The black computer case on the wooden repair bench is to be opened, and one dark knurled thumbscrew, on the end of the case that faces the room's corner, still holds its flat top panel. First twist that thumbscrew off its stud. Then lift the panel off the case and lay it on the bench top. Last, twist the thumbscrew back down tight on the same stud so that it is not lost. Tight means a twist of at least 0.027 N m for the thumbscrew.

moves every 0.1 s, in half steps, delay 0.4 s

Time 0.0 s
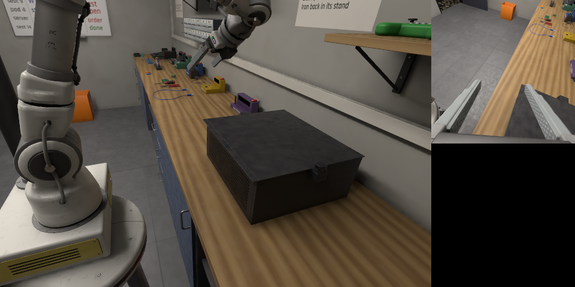C529 R488533432450562560576497565080e444474359

hold
R517508495494504494500
R541522485485512484500
R573538475474518473500
R593550467465524464500
R611558460461528460500
R618560453461530457500
R626560449463530458500
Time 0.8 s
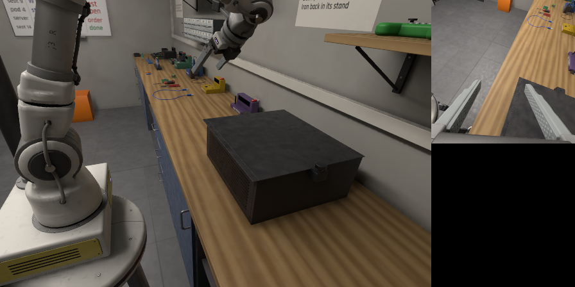C529 R496537429461572557579495561080e444474359

R630562445463530461500
R630564442467528471500
R629566440471526478500
R623568438476524487500
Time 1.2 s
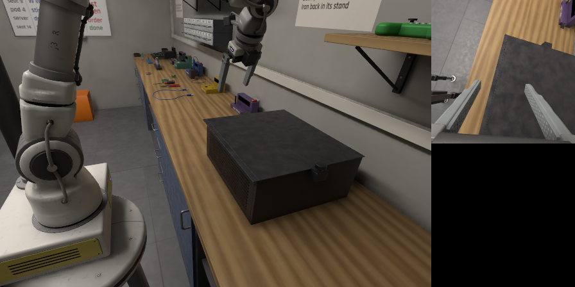C529 R519549420493591540587486546080e446475362

R619568436482520495500
R613568436486520500500
R607566436486518503500
R593560444489516503500
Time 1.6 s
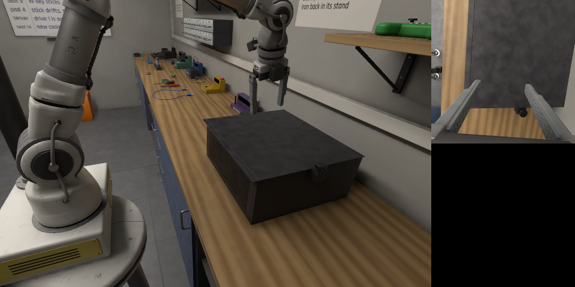C529 R544561409513597520592481534080e457481369

R579554452490514504500
R564546460491512503500
R552536470493508501500
R534522481
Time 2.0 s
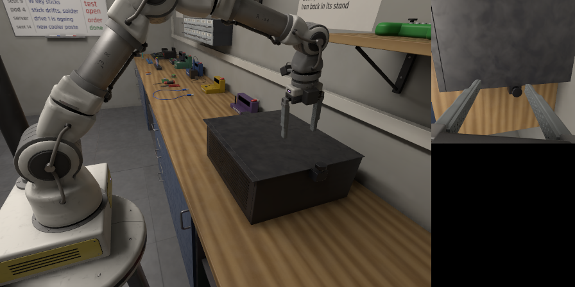C529 R565574396513599509596485524080e475494374

R516510490500502500500
hold
hold
R500502503500506500495
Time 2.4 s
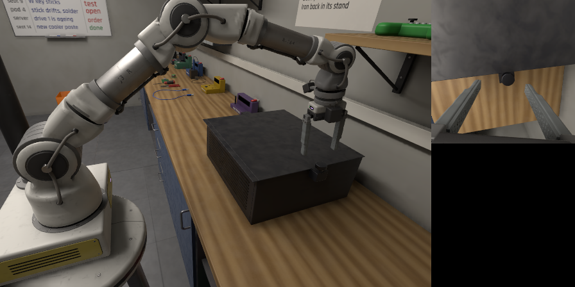C529 R576582390511599503598488519080e485505374

R501506501501536501500
R504514502503572506491
R507518502504596507500
R507520504503606509495
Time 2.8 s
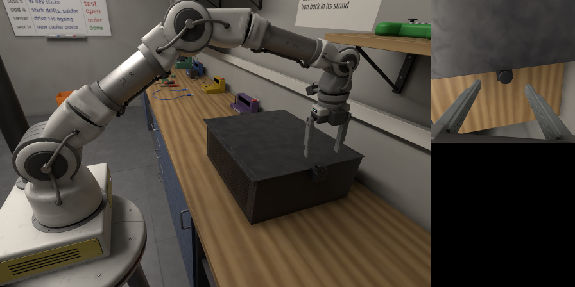C529 R576582389511599503598488517077e486505374

R506518503504608507500
R506518503504604507495
R504518502504596507500
R504518504504584507495
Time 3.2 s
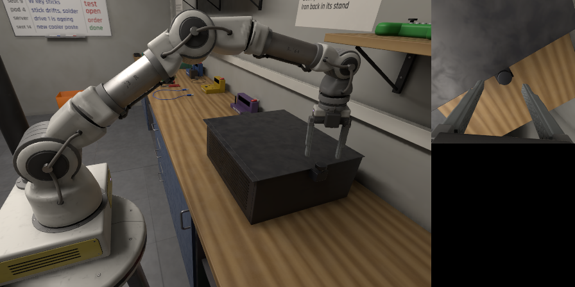C529 R577585390508600500591493459063e489511378

R503520503503574506500
R503522503503558503497
R501526501501540501500e505524517
R500524500501524501496e501526527
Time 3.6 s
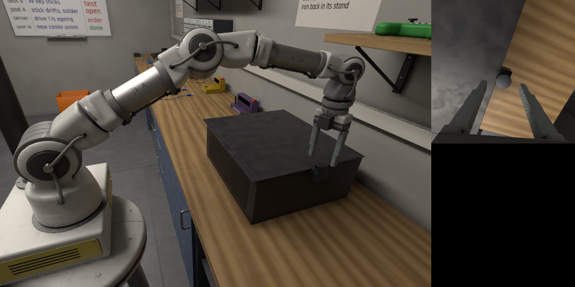C529 R578589390503600499552498415053e492517380

R500520500500512500500e500520523
R501510499500504500460
R500504500500500500460
R501500501500500500467
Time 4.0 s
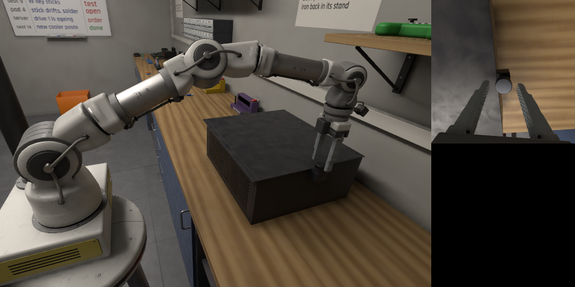C529 R579594391500600500517500401046e494524383

hold
hold
hold
R500500503500450500500
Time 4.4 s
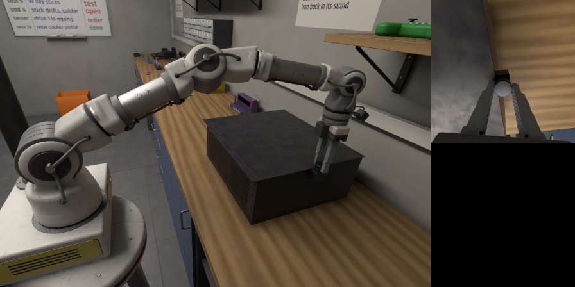C529 R579595391500600500515500401030e494525384

R500500503500402500500
R500500503500374500500
R500500503500374500500
R500500503500372500500
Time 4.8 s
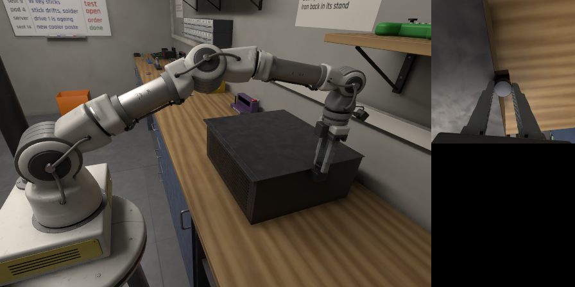C529 R579595390500600500524500403030e494525383

R500500503500372500500
R500500503500370500500
R500500503500372500500
R498500504500372500500
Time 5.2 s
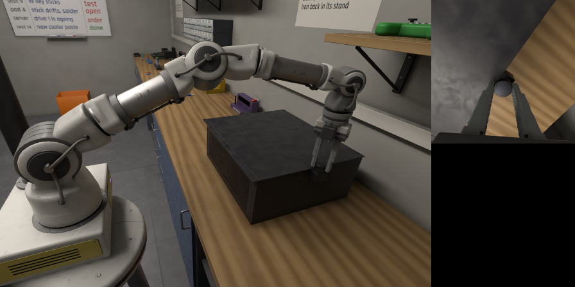C529 R579595390500600500589500455030e494523381

R498500504500372500500
R498500504501372501500
R498500504501374501500
R497500503500372500500e502492490
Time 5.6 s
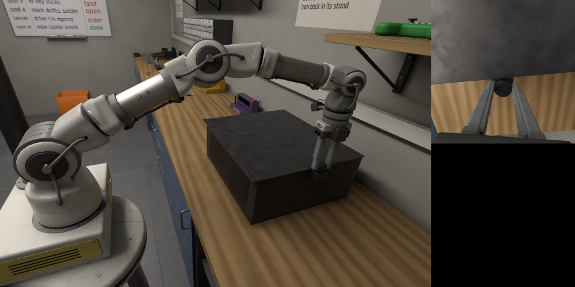C529 R579595390500600500592500539030e495522378

R497500503500370500500
R497500503501370501500
R497500503501372501500
R499500501500372500500
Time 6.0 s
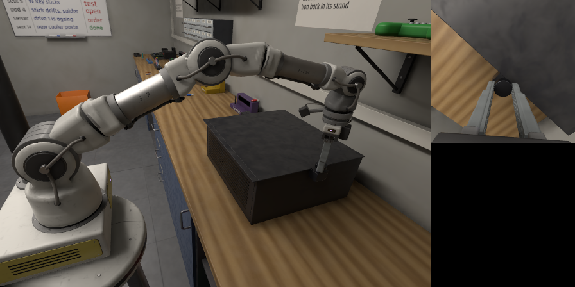C529 R579595390500600500529500596030e496521375

R499500501500374500500
R499500501500374500500
R499500501500374500500
R499500501500372500500
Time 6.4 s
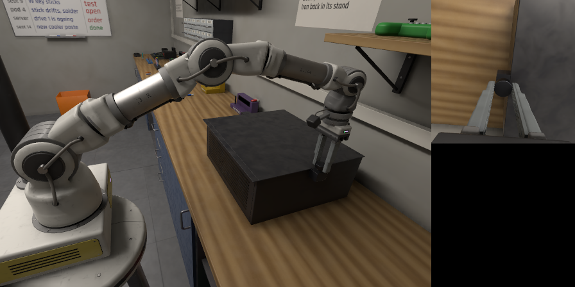C529 R579595391501600500444500583030e496520371

R499500501500374500500
R499500501500374500500
R499500501500374500500
R500500500500374500500
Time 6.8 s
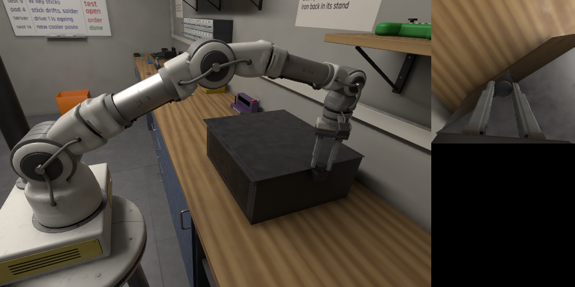C529 R579595391500600500401500510030e497519368

R500500500500374500500
R500500500500372500500
R501500501500380500500e502502493
R501500501500412500500
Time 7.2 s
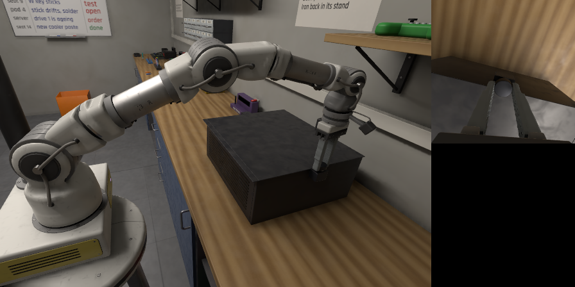C529 R579595391500600500428500431030e498520364

R501500501500444500500
R501500501500464500500
R500500503501468499500
R500502503500470500500
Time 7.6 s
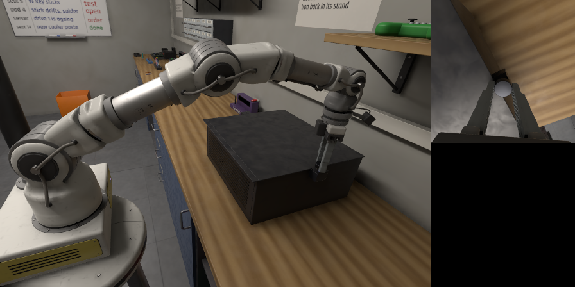C529 R579595391500600500498500400030e499520362

R500502503500470500500e510510473
R498504504500470500500e518522449
R500502503500470500510e523536437
R500500503500480500500
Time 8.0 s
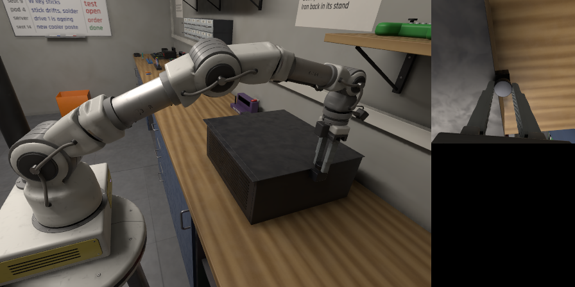C529 R579595391500600500522500402030e499520362

hold
hold
R501500499500506500500
R501502499500544500500
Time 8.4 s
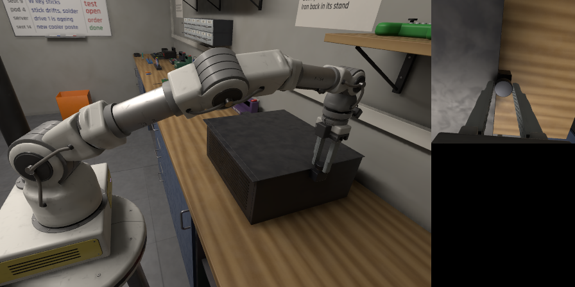C529 R579595391500600500539500408039e502524354

R500500500500590500500
R500500500501618499500e498492504
R500500500501626499500
R499500499500628500500
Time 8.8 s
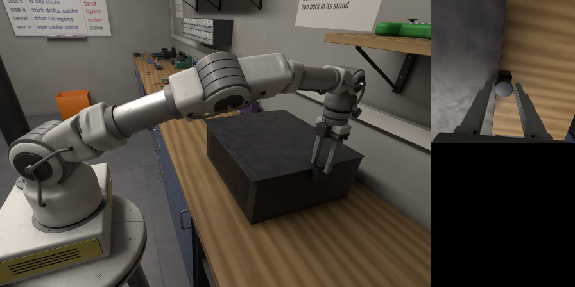C529 R579595391500600500531500405040e503525353

R499498501500626500500
R500500503500626500500
R500500500500628500500
R500500500500626500500
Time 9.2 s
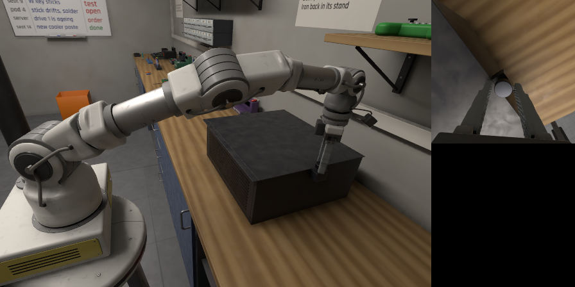C529 R579595391500600500450500413040e502524354

R500500500500626500500
R500500500500626500500
R500500500500626500500e497498508
R501498499500626500500
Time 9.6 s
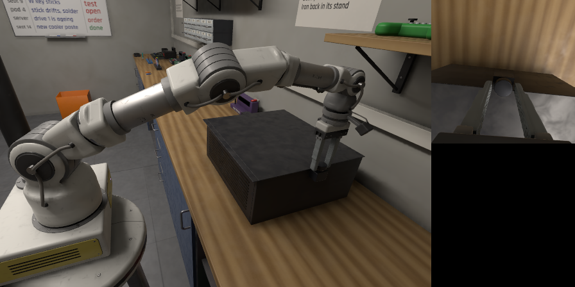C529 R579595391500600500404500472040e501522356

R501500499500628500500
R501500501500626500500
R500500500500626500500
R499500499500626500500
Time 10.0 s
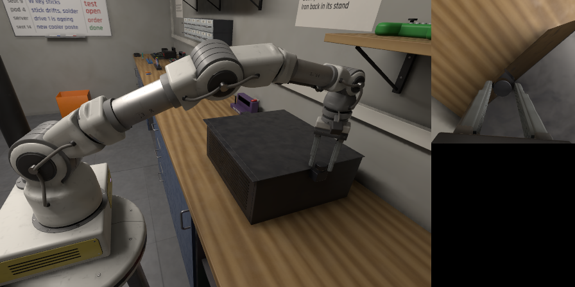C529 R579595391500600500424500564040e500521359

R497500500500626500500
R499502501500628500500
R500500500500628500500
R500500500500626500500
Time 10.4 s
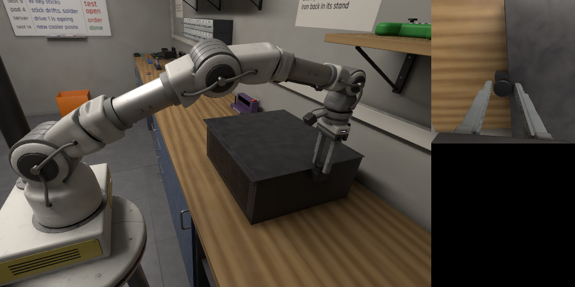C529 R579595391500600500489500599040e499521362

R500500500500624500500
R500500500501624499500
R500500500500624500500
R500498500500626500500
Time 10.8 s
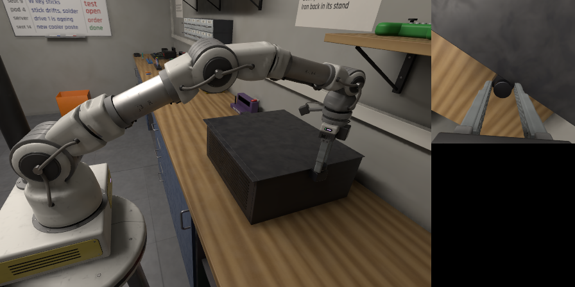C529 R579595391500600500570500572040e498520365

R501500501500626500500
R500502500500626500500e497498508
R500502500500624500500
R500500500500592500500
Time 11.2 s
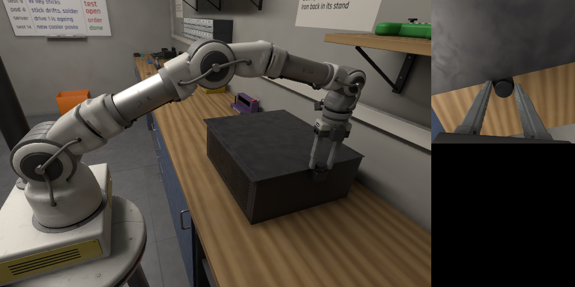C529 R579595391500600500600500493040e497520369

R500500500500560500500
R500500500500538500500
R500500497500532500500
R500502500500530500500e495502513
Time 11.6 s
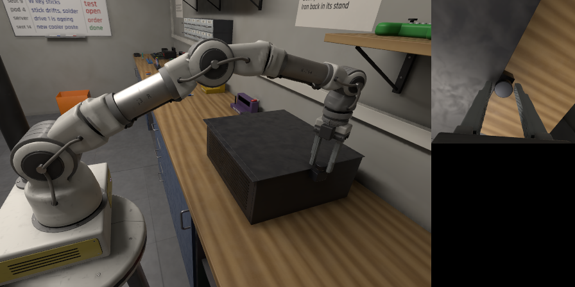C529 R579595391500600500556500417040e496520372

R499502499500532500500e492510532
R499502499500532500500e489522555
R500500500500530500460e487532562
R501496504
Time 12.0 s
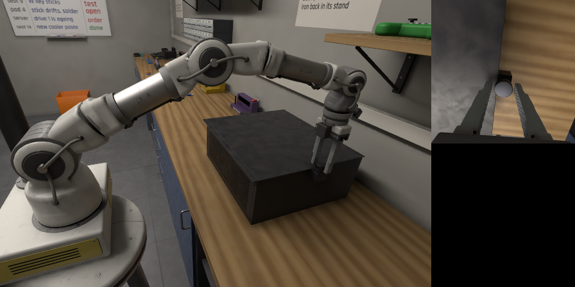C529 R579595391500600500534500406040e496520373

R503498503499506499500
hold
hold
hold
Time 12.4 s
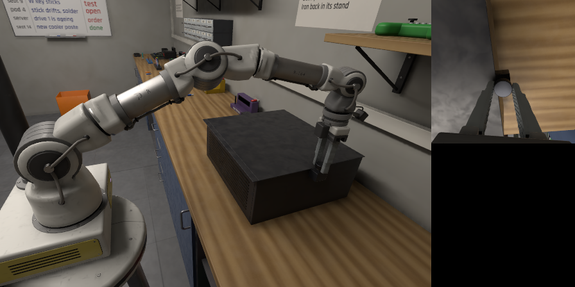C529 R579595390500600500516500401031e494524381

R503498503500452500500
R503498503500402500500
R503498503501374499500e500494494
R501498504501372499500
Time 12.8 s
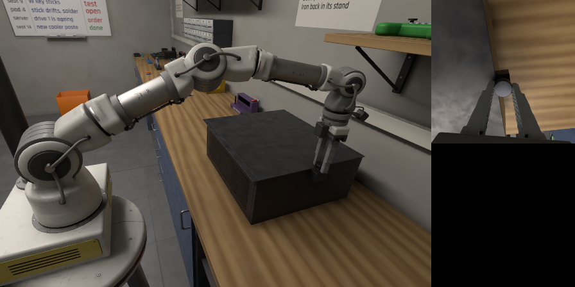C529 R579595390500600500515500401030e494525383

R501498504501372499500
R501498504501372499500
R501498504501370499500
R500498506501372499500
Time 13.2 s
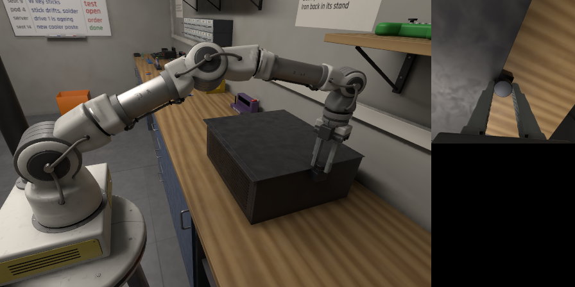C529 R579595390500600500578500437030e494524382

R500498506501370499500
R498498504500372500500
R498498504501372501500
R498498504501370501500
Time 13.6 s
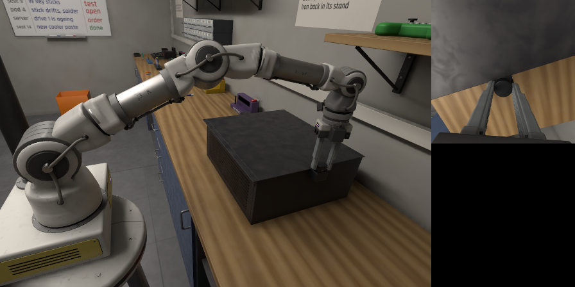C529 R579595390500600500598500519030e495522379

R497498503501370501500
R497498503501372501500
R497498503501372501500
R497498503501372501500
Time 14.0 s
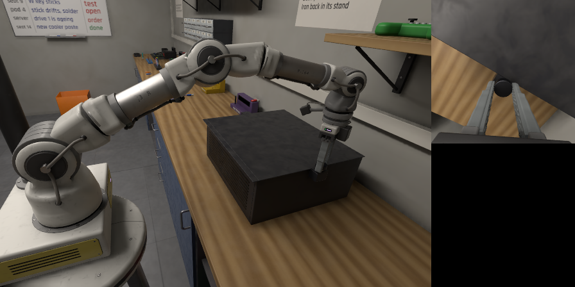C529 R579595390500600499549500587030e496521376

R496498501500370500500
R496498501500370500500
R497498500501370501500
R497498500500372503500
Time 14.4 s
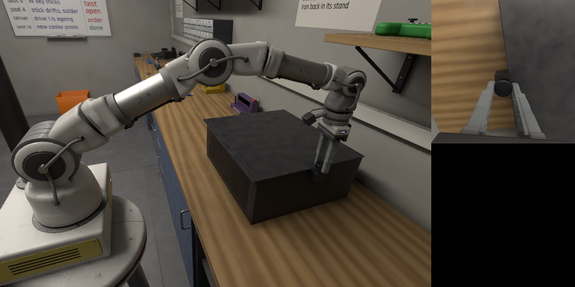C529 R579595391500600500465500594030e496520372

R497498500499370501500
R497498500500372500500
R499498499500374500500
R500498500500374500500
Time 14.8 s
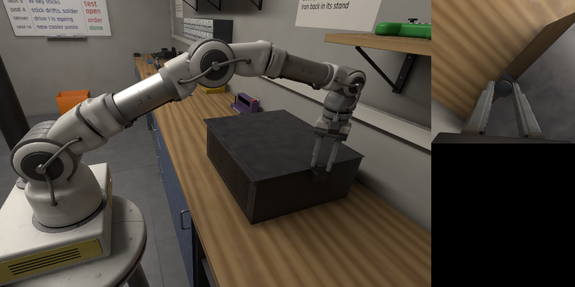C529 R579595391500600500406500533030e497520369

R500498500500372500500
R500498500500374500500
R500496500500374500500
R501496501500380500500
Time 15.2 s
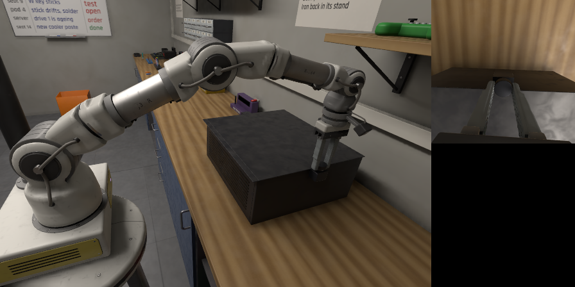C529 R579595391500600500415500448030e498519365

R501494501500410500500e503504497
R501494501500444500500
R501494501500464500500
R500500500500468500500
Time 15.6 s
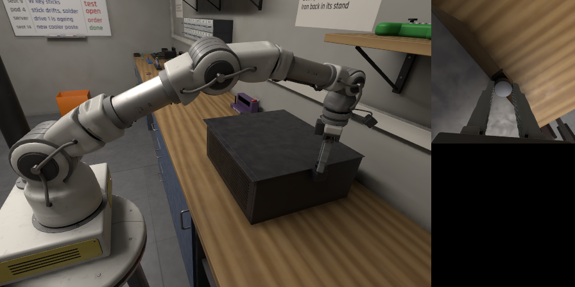C529 R579595391500600500474500403030e499520363

R500500497500470500500
R499502501500470500500e509508475
R499500501499470501500e517524451
R500500500500470500500e525534443
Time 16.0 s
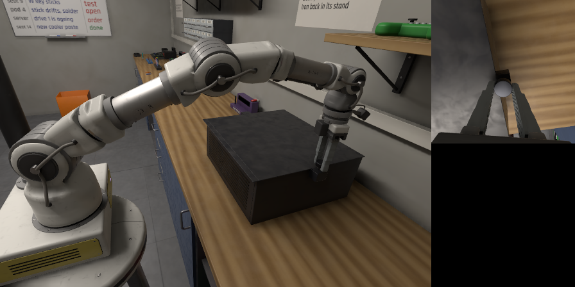C529 R579594391500600500514500401030e499520362

R503496497500480500500e514528456
hold
hold
R499500501500500500500
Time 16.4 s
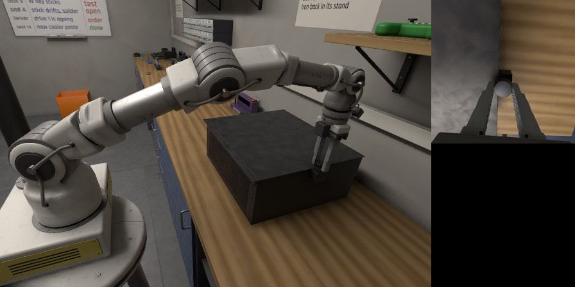C529 R579594391500600500537500407030e502524354

hold
hold
R497484486500522500500
R494470467500548500500
